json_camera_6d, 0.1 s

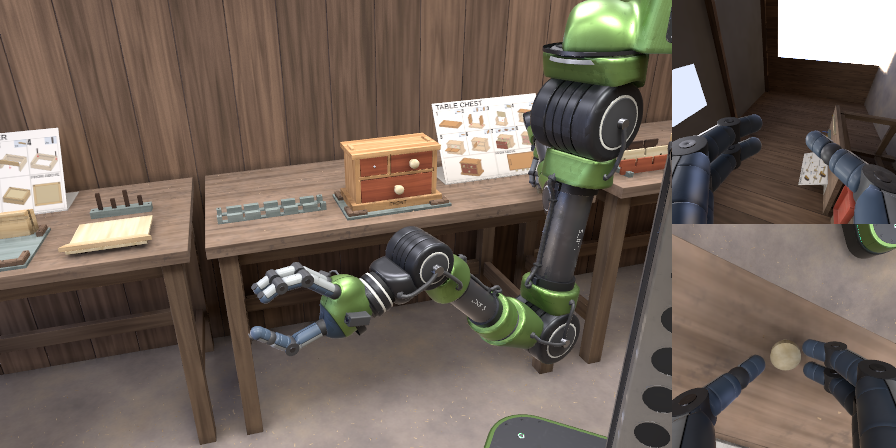R 694 -144 1795, 5 91 41, -73 31 -60, 34, tips 0 -26 145, 12 25 146, -12 25 146. L -90 112 670, -88 -1 -48, -18 94 30, 40, tips 0 29 145, 12 -28 147, -12 -28 147. Base. Camera 1489, -5 -91 -41
{"right": {"position": [0.694, -0.144, 1.795], "rotation": [0.679, 0.270, -0.682, -0.732, 0.314, -0.604], "gripper": 0.034, "thumb": [0.000, -0.026, 0.145], "index": [0.012, 0.025, 0.146], "middle": [-0.012, 0.025, 0.146]}, "left": {"position": [-0.090, 0.112, 0.670], "rotation": [-0.449, -0.348, 0.823, -0.177, 0.937, 0.300], "gripper": 0.040, "thumb": [0.000, 0.029, 0.145], "index": [0.012, -0.028, 0.147], "middle": [-0.012, -0.028, 0.147]}, "base": [0.000, 0.000, 0.000]}

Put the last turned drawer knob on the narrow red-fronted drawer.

{"right": {"position": [0.695, -0.133, 1.800], "rotation": [0.680, 0.271, -0.682, -0.732, 0.316, -0.604], "gripper": 0.026, "thumb": [0.000, -0.022, 0.145], "index": [0.012, 0.021, 0.147], "middle": [-0.012, 0.020, 0.147]}, "left": {"position": [-0.090, 0.112, 0.670], "rotation": [-0.449, -0.348, 0.823, -0.176, 0.937, 0.301], "gripper": 0.040, "thumb": [0.000, 0.029, 0.145], "index": [0.012, -0.028, 0.147], "middle": [-0.012, -0.028, 0.147]}, "base": [0.000, 0.000, 0.000]}
